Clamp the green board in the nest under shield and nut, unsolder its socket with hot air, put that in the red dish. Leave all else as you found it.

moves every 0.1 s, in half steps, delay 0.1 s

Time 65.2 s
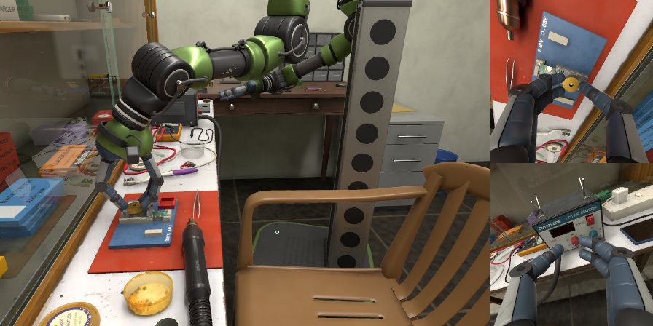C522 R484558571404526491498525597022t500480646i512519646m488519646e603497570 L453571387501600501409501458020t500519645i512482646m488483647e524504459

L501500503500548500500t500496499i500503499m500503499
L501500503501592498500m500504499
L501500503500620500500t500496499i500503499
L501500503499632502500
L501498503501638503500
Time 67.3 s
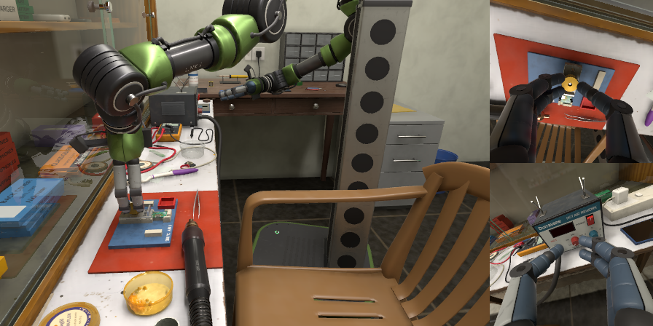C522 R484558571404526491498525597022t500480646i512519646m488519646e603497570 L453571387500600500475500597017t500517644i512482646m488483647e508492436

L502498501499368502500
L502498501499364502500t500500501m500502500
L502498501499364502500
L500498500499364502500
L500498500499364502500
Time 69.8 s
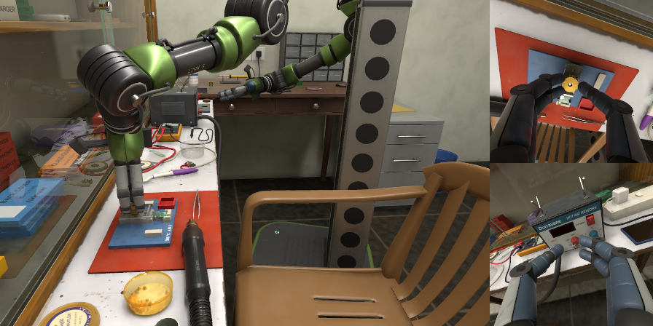C522 R484558571404526491498525597022t500480646i512519646m488519646e603497570 L453571387500600500466501594019t500519645i512482646m488483647e509493437

L502496501501366503500
L500498500499362502500
L500498500499362502500
L499498502499362502500
L500500500499364502500
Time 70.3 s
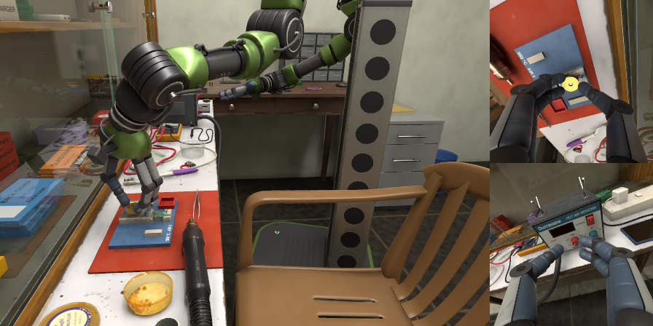C522 R484558571404526491498525597022t500480646i512519646m488519646e603497570 L453571387501600500404501526019t500519645i512483646m488483647e519501449

L502500501499368502500
L500500500499382502500t500502501i500504500m500503500
L500500500499420502500t500498500i500502500
L499500502499470502500t500496499i500503499m500504499
L499500502499532502500t500495498
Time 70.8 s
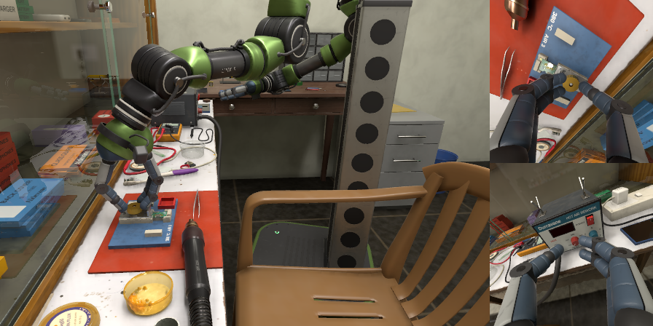C522 R484558571404526491498525597022t500480646i512519646m488519646e603497570 L453571387500600500414500448018t500519645i512484646m488484647e524505460

L501500503500582500500t500494498i500504499m500506498
L501500503500614500500
L501500503500630500500t500496499m500504499
L500500504501636503500i500503499
L500498504501638503500
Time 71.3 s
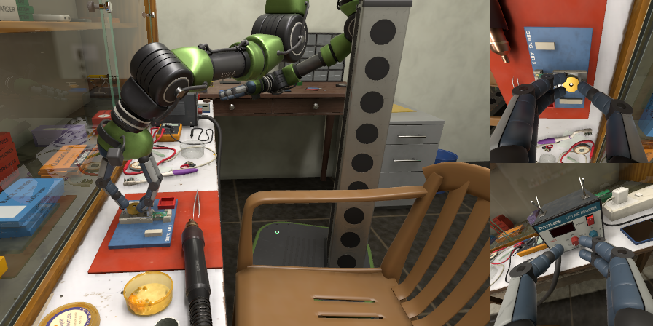C522 R484558571404526491498525597022t500480646i512519646m488519646e603497570 L453571387501600500400501508016t500518645i512485646m488485646e522503455

L501498503501638503500
L501498503502638501500
L501500503502638501500
L501498503503632499500
L500498504503598499500
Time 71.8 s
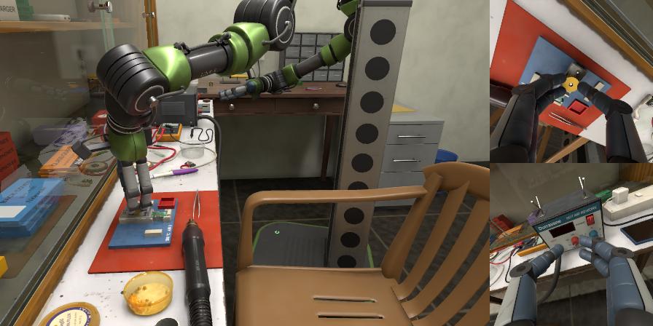C522 R484558571404526491498525597022t500480646i512519646m488519646e603497570 L453571387500600499452501588016t500518645i512484646m488485646e513496441

hold
L500498504500520500500
hold
Li500505498m500505498
L501500503t500498500
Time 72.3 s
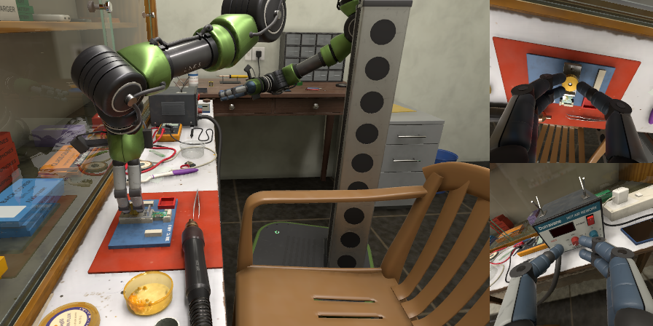C522 R484558571404526491498525597022t500480646i512519646m488519646e603497570 L453571387500600500484500599015t500516644i512484646m488484647e507492435

Lt500499500i500503499m500503499
L501498503500496500500t500501500i500501500m500501500
L499496502500476500500t500502500i500498500m500499500
L500498500498434499500m500499500
L500498500498396499500t500501500
L500498500498372499500
L500498500499364502500t500499500
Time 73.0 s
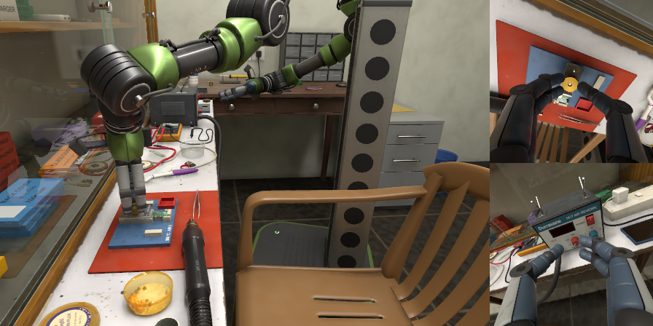C522 R484558571404526491498525597022t500480646i512519646m488519646e603497570 L453571387501600500457501590019t500518644i512482646m488482647e511495439

L500498500499362502500
L502498501499362502500
L502498501499362502500
L502500501499366502500
L500500500499368502500
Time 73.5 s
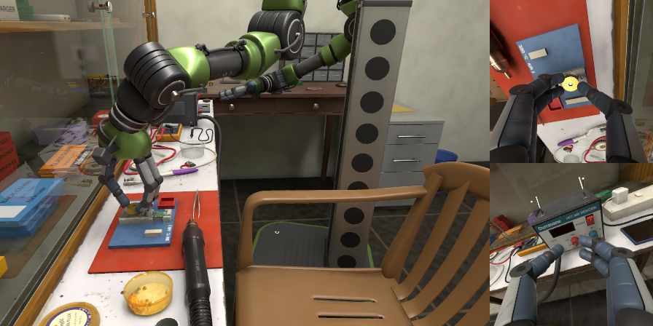C522 R484558571404526491498525597022t500480646i512519646m488519646e603497570 L453571387501600500401501515019t500518645i512482646m488482647e521502452

L500500500497386503500t500502501i500504501m500504500
L500500500497424503500
L500500500497476501500t500501500i500499500m500501499
L499500502500538500500t500495499i500500499m500502499
L501500503500584500500t500493498i500503498m500505498
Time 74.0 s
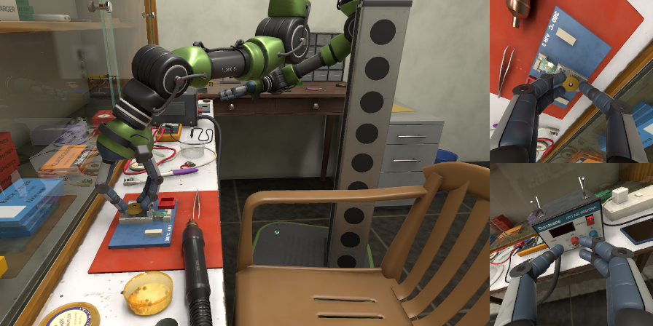C522 R484558571404526491498525597022t500480646i512519646m488519646e603497570 L453571387500600500415500448019t500520645i512483647m488484647e525505460

L501500503500616500500t500493498
L501500503502630501500i500504498m500505498
L501500503502638501500t500495499i500502500m500503499
L501498503502640501500
L501498503501638503500i500502500
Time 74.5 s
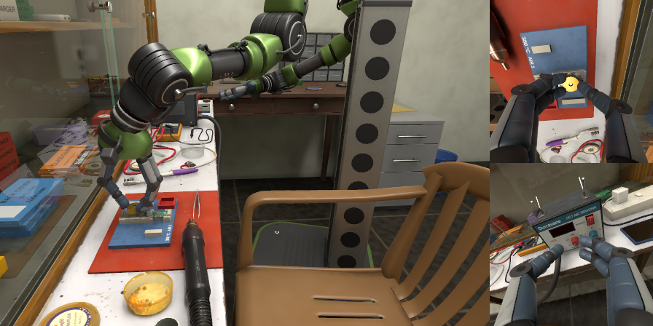C522 R484558571404526491498525597022t500480646i512519646m488519646e603497570 L453571387501600499402501520016t500518645i512484646m488485646e521502452

L501498503502638501500i500503499m500504499
L501500503502638501500
L501498503503632499500t500497499i500502499m500503499
L501496503503592499500t500499500i500501500m500501500
L501494503503542499500t500501500i500499500m500499500
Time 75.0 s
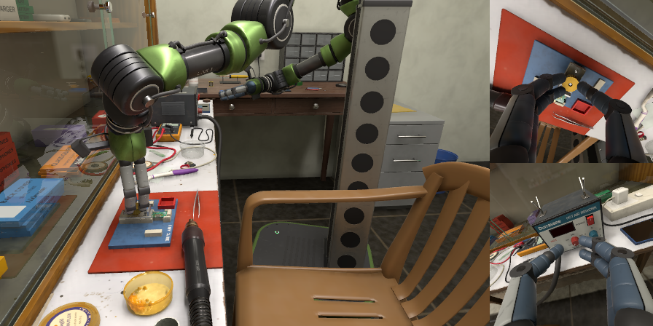C522 R484558571404526491498525597022t500480646i512519646m488519646e603497570 L453571387499600499462501592016t500517645i512484646m488485646e510494439

L501496503503472499500t500502500i500498500m500498500
L499496502500418500500
L500498500500380500500
L502498501500366500500
L502498501502362501500
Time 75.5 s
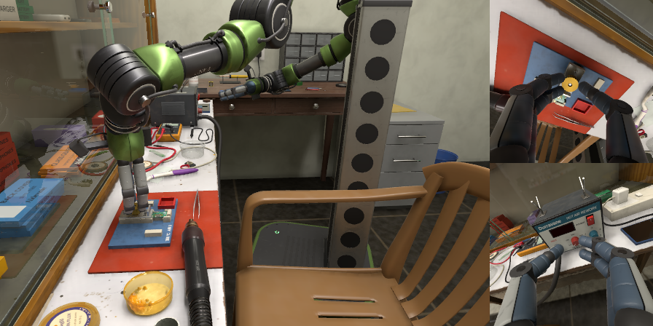C522 R484558571404526491498525597022t500480646i512519646m488519646e603497570 L453571387500600499447501585021t500519645i512482646m488482647e512496440

L501498503499364502500
L500498500499364502500m500499500
L502498501499364502500
L502498501499366502500
L502500501499374502500t500498500i500502500m500503500
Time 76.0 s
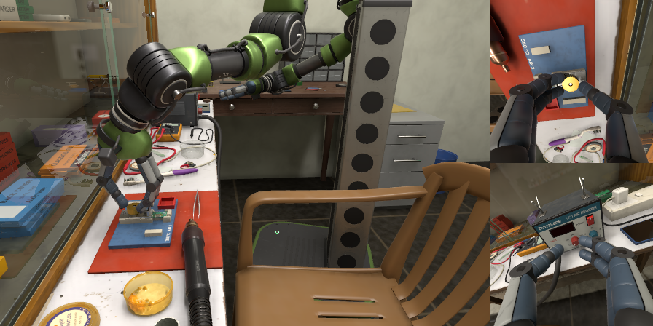C522 R484558571404526491498525597022t500480646i512519646m488519646e603497570 L453571387501600500400501503021t500520645i512482646m488482647e522503454

L499500502497408503500t500500501i500504500m500505500
L499500502499452502500t500501500
L499500502499514502500t500497499i500501500m500501499
L499500502500568500500t500494498i500502499m500503498
L499500502500606500500t500493498i500503499m500504498
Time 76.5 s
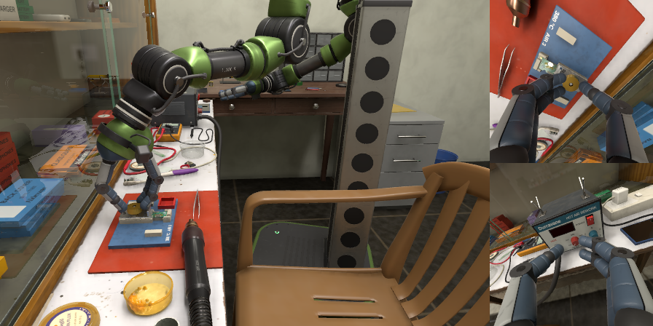C522 R484558571404526491498525597022t500480646i512519646m488519646e603497570 L453571387500600500414500450019t500520646i512484646m488484647e525505460

L501498503500626500500t500493498i500504499m500504499
L501498503499634502500t500495499
L501498503501638503500
L501498503501638503500
L501498503502638501500m500503499
